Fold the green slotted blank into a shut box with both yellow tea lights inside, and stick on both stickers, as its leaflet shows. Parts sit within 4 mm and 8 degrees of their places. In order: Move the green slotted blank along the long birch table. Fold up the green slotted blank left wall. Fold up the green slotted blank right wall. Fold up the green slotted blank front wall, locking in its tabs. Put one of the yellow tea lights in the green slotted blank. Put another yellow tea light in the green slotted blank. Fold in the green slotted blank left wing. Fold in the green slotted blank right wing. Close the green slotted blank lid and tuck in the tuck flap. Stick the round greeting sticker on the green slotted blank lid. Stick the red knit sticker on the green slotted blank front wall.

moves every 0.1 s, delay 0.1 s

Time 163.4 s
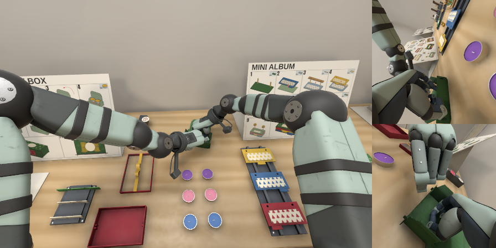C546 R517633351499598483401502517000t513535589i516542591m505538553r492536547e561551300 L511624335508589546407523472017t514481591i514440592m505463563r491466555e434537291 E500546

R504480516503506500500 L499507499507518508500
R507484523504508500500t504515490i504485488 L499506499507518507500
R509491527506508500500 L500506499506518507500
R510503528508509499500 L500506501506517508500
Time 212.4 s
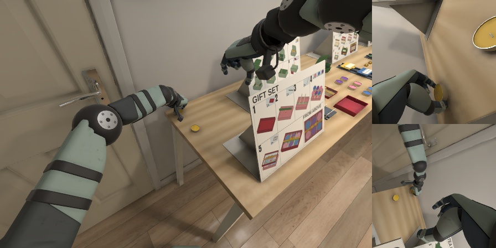C546 R536555343522594527428496570037t513505605i513573606m505537562r492534556e582513255 L493631392477594526433503426021t513485604i513438605m505463562r492466555e456562303 E500546

Lt500494499i500505499
L499496498m500500497
L499492498m500500497r500500498
L500483498i501505500r500500498
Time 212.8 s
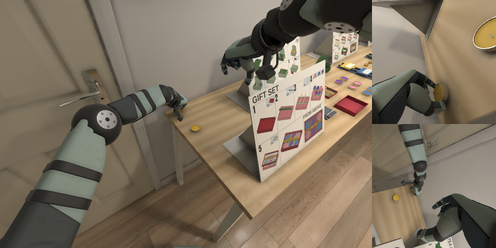C546 R536555343522594527428496570037t513505605i513573606m505537562r492534556e582513255 L493629392477594526433503426020t513484604i512439605m505463559r492466553e456561303 E500546

L500473498m500500498
L500464492t500495500r500499498
L499461482m500500499
R493501503500503500500 L498459472
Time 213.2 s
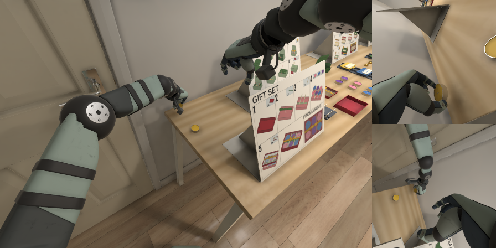C546 R536555343522594527428496570037t513505605i513573606m505537562r492534556e582513255 L493616389477594526433504426020t512484604i513439606m505463557r492465550e453551300 E500546

R482504513500509500500 L497459465
R473507522500513500500 L493460462499501500500e475464480
R469509525500515500500 L486460463
R469510525500515500500 L481461465
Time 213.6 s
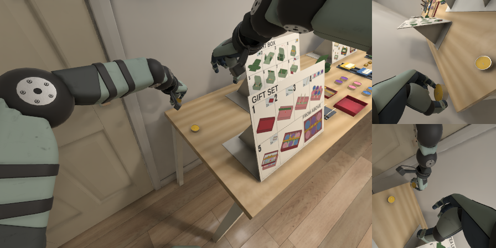C546 R527558351526594523441497580037t513505605i513573606m505537562r492534556e569512263 L490600375477594526432503427020t512484604i513439606m505463556r492465550e443535291 E500546

R471511524500515500500 L478461466500501500500
R473517523501514500500 L477461466
R475525521501513500500 L477461467500502500500
R481536517500510500500 L477461467
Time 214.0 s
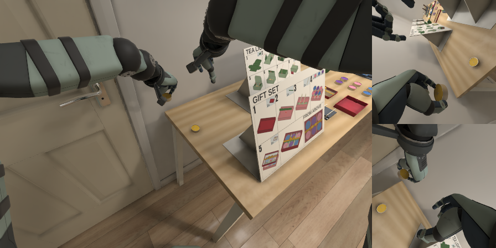C546 R516566361530594517459497591037t513505605i513573606m505537562r492534556e550516273 L481584361478594526431504428020t512484604i513439606m505463556r492465550e431523278 E500546

R488544510500506500500 L477461467
R495550504501503500500 L477461467499501501500
R499552500 L478460466e477491469
R501553499 L478461466500501500500e478494470
